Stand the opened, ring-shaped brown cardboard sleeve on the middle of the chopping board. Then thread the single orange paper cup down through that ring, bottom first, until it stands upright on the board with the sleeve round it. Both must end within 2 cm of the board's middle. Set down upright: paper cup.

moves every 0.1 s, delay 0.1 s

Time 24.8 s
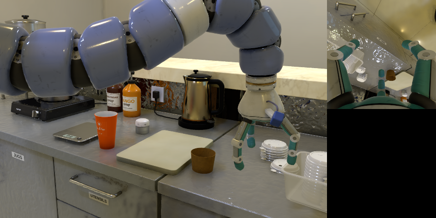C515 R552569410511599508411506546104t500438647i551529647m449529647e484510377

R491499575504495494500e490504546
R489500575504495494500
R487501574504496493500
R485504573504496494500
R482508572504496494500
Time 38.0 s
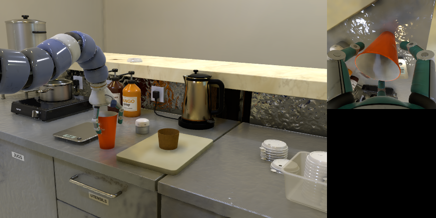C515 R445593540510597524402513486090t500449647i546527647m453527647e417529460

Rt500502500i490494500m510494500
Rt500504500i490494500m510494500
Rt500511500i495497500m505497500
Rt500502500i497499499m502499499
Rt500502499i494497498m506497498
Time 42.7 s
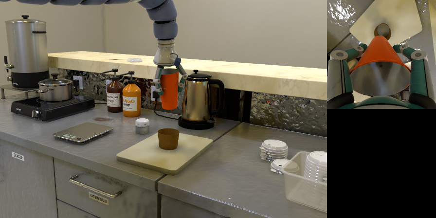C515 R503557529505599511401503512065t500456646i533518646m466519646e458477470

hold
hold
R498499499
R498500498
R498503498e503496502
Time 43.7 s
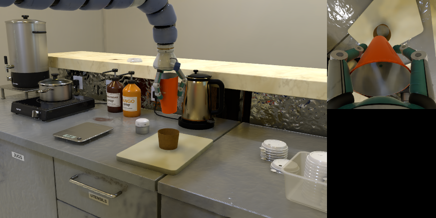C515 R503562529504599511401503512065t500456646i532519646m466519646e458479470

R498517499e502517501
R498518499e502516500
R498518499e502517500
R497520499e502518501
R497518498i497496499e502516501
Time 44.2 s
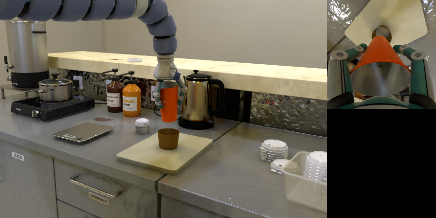C515 R503570529504599511401503512065t500456646i532519646m466519646e458487470

R497513498e501511501
R498509499e502506501
R498512499e502510501
R498514499e502513501
R498518498e502517501
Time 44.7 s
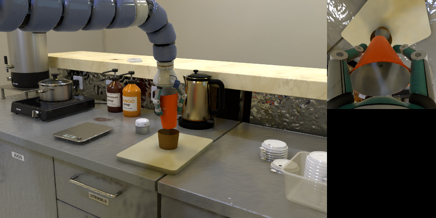C515 R503576529505599511401503512065t500456646i533518646m466519646e458492470

R498519498e502518501
R498519498e502517501
R497517499e502517501
R497516499e502515501
R498515499e503513500
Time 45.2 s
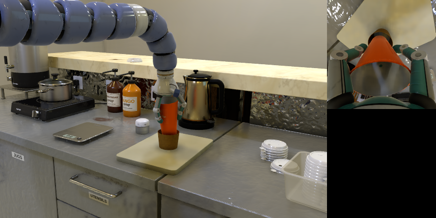C515 R503583529504599511401503512065t500456646i533518646m466519646e458500470

R498516499e502515501
R498518498e502517501
R497516498e501516501
R498512498e501512501
R498511499e502511501
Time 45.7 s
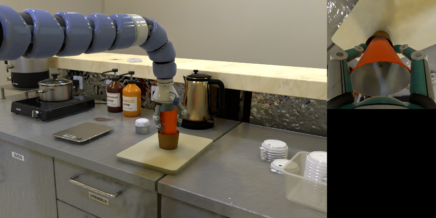C515 R503590529504599511401503512065t500456646i533518646m466519646e458507470

R498510499e501513501
Re501512501
Re501506500
Re501500501
Re503496501
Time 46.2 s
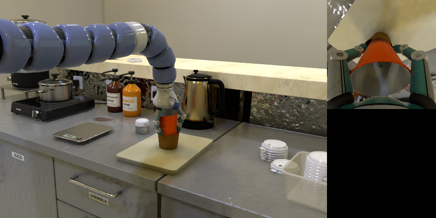C515 R503594529505599511401503512065t500456646i533518646m466519646e458514470

Re502495502
Re502495502
Re501494502
Re502494502
Re502494502
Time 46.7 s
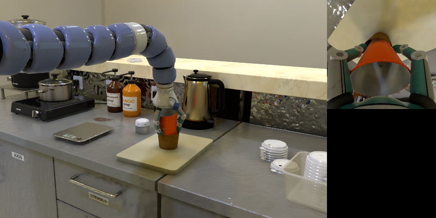C515 R503594529505599511401503512065t500456646i533518646m466519646e457514470

Rt500502500i498498500m502499500
R499499499t500501500i500499500m501500500e504491501
R499498500t500498500i502501500m498501500e506488501
R500498499t500496500i503502500m496502500e508485500
R500497499t500492500i510506500m490505500e508489499
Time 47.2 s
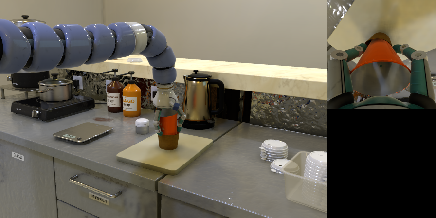C515 R503594529504599511401503512066t500455647i534519647m465519647e458513470

Rt500481500i519511500m482511500e509502495
R498497498t500475500i526516500m475515500
R500496498t500482500e507500497
R500495499e506485500
R499493499e505481503
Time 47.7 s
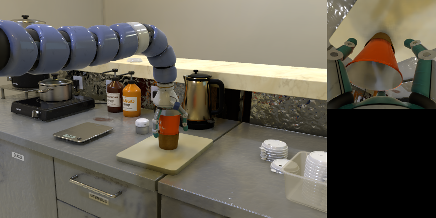C515 R503594529505599511401504512123t500429647i559534647m440534647e460514468

R498491499e502486503
R499488500i501500500e501488501
R499486500e501484502
R500482500e503475502
R499477500e501468503
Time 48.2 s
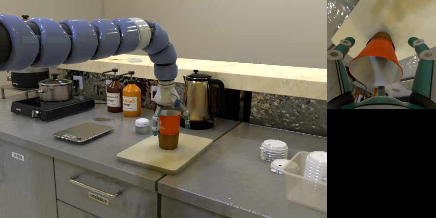C515 R504591529505599511401503512130t500427647i563537647m437536647e461510468

R498472500
R498467499
R497461498
R498457497e496474502
R498452497e489473504
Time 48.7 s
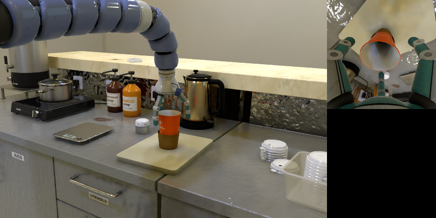C515 R504581529505599511401503512130t500427647i563537647m437536647e462492470

R496453495e483478505
R493460492e480479503
R491466488e479483501
R490472486499500500500e479492500
R489478484e477504500
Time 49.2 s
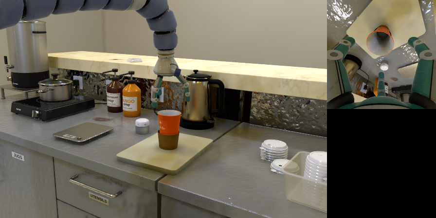C515 R503564527504599512401503512130t500427647i563536647m437536647e456478470

R489482484e475514500
R491487487e478517500
hold
hold
hold
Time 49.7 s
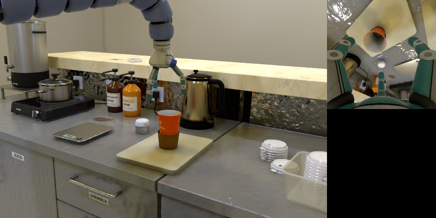C515 R499557522504599512401502511130t500427647i563536647m437536647e447479469

hold
hold
hold
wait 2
R501499499
hold
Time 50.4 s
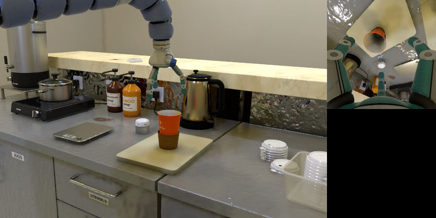C515 R499557522504599511401503512130t500427647i563536647m437536647e447480470

hold
R499499499
hold
hold
hold
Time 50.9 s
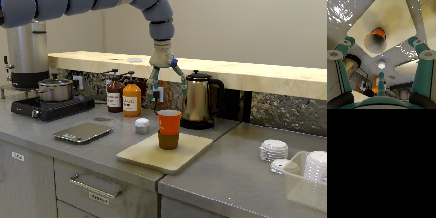C515 R500557522504599511401503512130t500427647i563536647m437536647e447480470

hold
hold
hold
hold
hold
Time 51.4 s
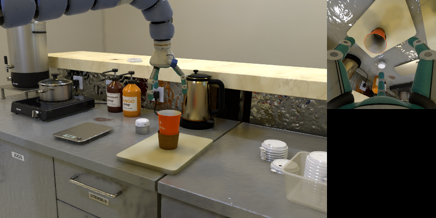C515 R500557522504599511401503512130t500427647i563536647m437536647e447480470

done
